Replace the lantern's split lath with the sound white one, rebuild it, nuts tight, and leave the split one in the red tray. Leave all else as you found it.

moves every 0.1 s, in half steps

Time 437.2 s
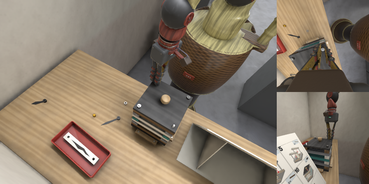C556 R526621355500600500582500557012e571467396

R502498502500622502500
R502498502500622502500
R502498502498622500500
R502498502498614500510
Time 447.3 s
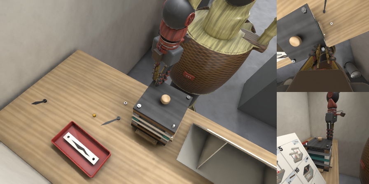C556 R526622355500600500432500573020e571467396

R500496502500374500500
R500496502500374500500
R500496502500376500500
R500498502500376500500
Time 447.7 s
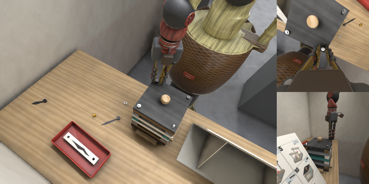C556 R526622355500600500400500492019e571467396

R500498502500374500500
R500498502500374500500
R500496502500374500500
R503496504500378500480
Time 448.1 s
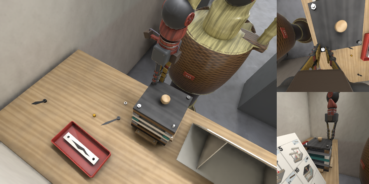C556 R526622355500600500444500417019e571467396

R503498504500392500500
R500498502500412500500
R500498502500446500500
R500496502
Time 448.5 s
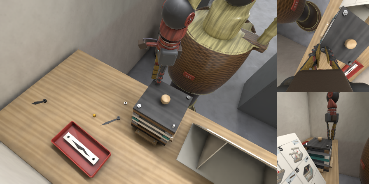C556 R526622355500600500503500400018e571467396

hold
hold
hold
hold
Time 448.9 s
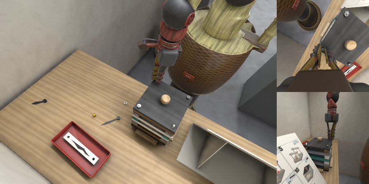C556 R526622355500600500504500400012e571467396

R500496502500542500500
R500496502500586500500
R501496504500606500500
R501496504500608500500
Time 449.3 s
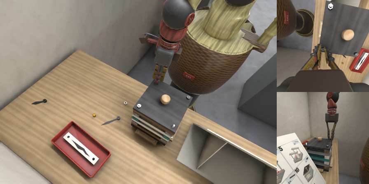C556 R526622355500600500458500409012e571467396

R501496504500608500500
R501496504500608500500
R501496504500608500500
R501496504500608500500
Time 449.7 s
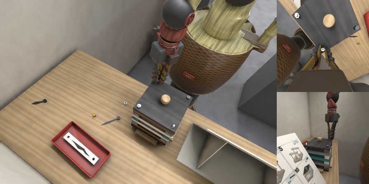C556 R526622355500600500406500465012e571467396

R503496504500608500500
R503496504500608500500
R503496504500606500500
R503496504500606500500
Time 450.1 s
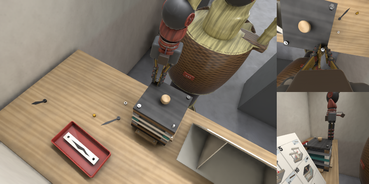C556 R526622355499600500408500540012e571467396

R503496504500608500500
R503496504500608500500
R503496504500608498500
R503496504500604498500
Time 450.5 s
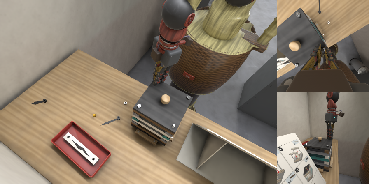C556 R526622355500600500462500592012e571467396

R505496503500588500500
R505496503500572500500
R505496503500562500500
R505496503500560500500
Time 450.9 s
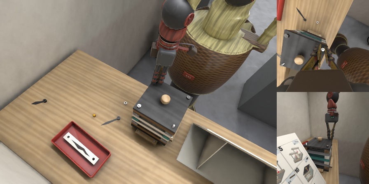C556 R526622355500600500517500599012e571467396

R504496501500560500500
R504496501500560500500
R504496501500560500500
R504496501500558500500
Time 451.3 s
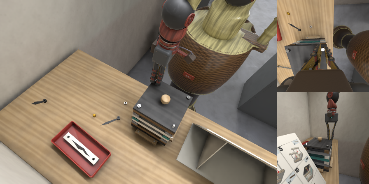C556 R526622355499600500557500582012e571467395

R502496502500558500500
R502496502500558500500
R500496502498544500500
R500496502498530500500
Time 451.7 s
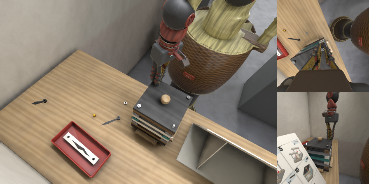C556 R526622355500600500583500555012e571467395

R500496502500522500500
R500496502500520500500
R500496502500520500500
R500496502498520500500
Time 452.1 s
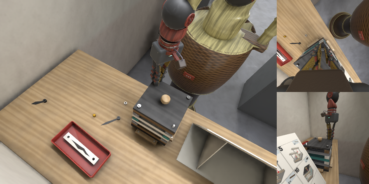C556 R526622355500600500591500542012e571467395

R500496502500520500500
R500498502500520500500
R500498502500520500500
R500498502500520500500
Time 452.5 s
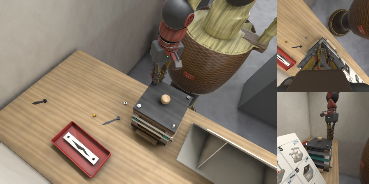C556 R526622355500600500596500529012e571467395

R500498502500520500500
R500498502500524500500
R500496502498536502500
R500496502498548502500
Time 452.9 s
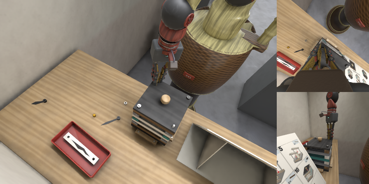C556 R526622355500600500599500511012e571467395

R500496502500542500500
R500498502500530500500
R500498502500522500500
R503498504500520500500
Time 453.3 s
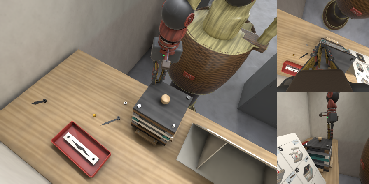C556 R526622355500600500599500486011e571467395

R500498502500520500500
R501498504500524500500
R501498504500536500500
R501496504500546500500
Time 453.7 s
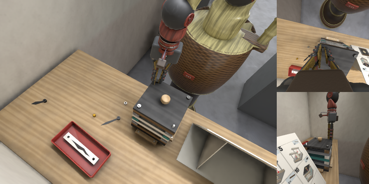C556 R526622355500600500595500468011e571467395

R500498502500486500500
hold
hold
hold
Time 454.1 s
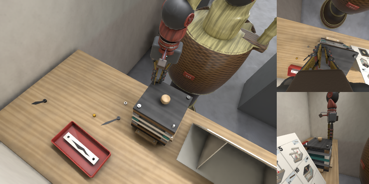C556 R526622355500600500597500474011e571467395

hold
R500498502500514500500
R500498502500528500500
R500498502500534500500
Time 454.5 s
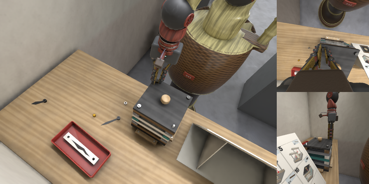C556 R526622355500600500593500463011e570467395

R501498504500532500500
R501498504500528502500
R501498504500522502500
R501496504500514500500
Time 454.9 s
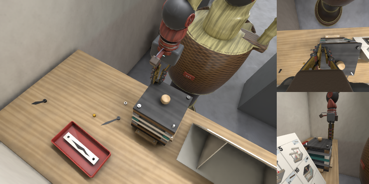C556 R526622355500600500585500447012e571467395

hold
hold
R501498504500500500510
R501498504500500500508
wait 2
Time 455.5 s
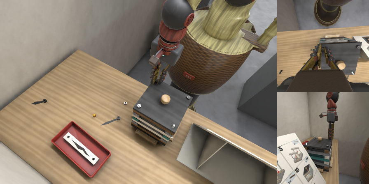C556 R526622355500600500584500446012e571467395

hold
hold
hold
R500496502
